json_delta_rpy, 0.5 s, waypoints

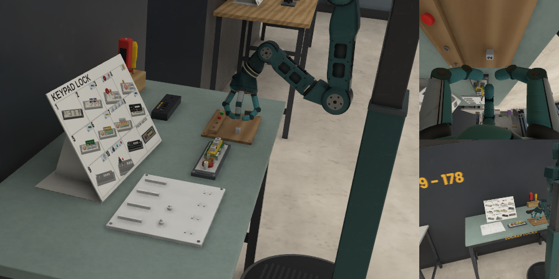R 330 67 63, -5 41 -91, -92 34 20, 24, tips 0 -21 137, 18 10 137, -18 10 136. Base. Camera -101 1746 744, 27 -87 -40, -94 -33 9

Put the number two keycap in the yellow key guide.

{"arm": {"position": {"x": 0.1, "y": -6.3, "z": -16.0}, "rotation": {"roll": -0.4, "pitch": 0.3, "yaw": -0.1}, "thumb": {"thumb_x": 0.0, "thumb_y": 0.1, "thumb_z": 0.0}, "index": {"index_x": -0.1, "index_y": -0.1, "index_z": 0.1}, "middle": {"middle_x": -0.2, "middle_y": -0.1, "middle_z": -0.1}}}
